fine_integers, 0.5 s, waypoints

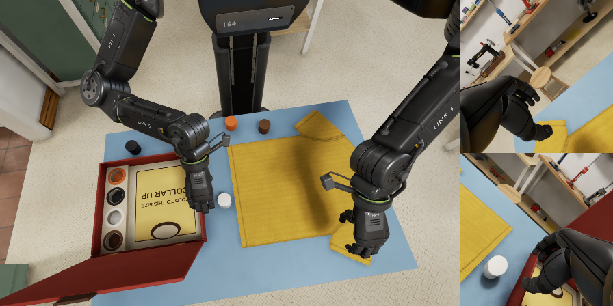R 507 -172 921, 0 0 -100, 100 1 0, 41, tips 12 13 104, 18 66 105, 3 66 105, -10 67 102, -23 68 91. L 645 133 974, -1 0 -100, -100 -2 1, 44, tips 13 -12 104, 18 -68 105, 3 -68 105, -10 -68 102, -23 -70 92. Base. Camera 661 -110 1529, -40 1 -91, 12 99 -4
50693,-17217,92074,-22043,-22374,96,4056,1216,1278,10419,1763,6605,10533,341,6585,10517,-1044,6657,10230,-2297,6801,9128,64463,13313,97431,22366,-22016,-72,4357,1286,-1168,10432,1762,-6769,10531,341,-6801,10508,-1042,-6838,10221,-2315,-6965,9162,0,0,0

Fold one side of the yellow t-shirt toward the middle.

59708,-6669,87241,-22011,-22397,-10,4079,1216,1249,10422,1760,6591,10496,337,6562,10485,-1047,6639,10228,-2295,6805,9125,68036,20426,87198,22390,-22023,-61,4397,1294,-1226,10441,1760,-6813,10539,343,-6816,10509,-1045,-6820,10219,-2322,-7027,9155,-19,-1,0
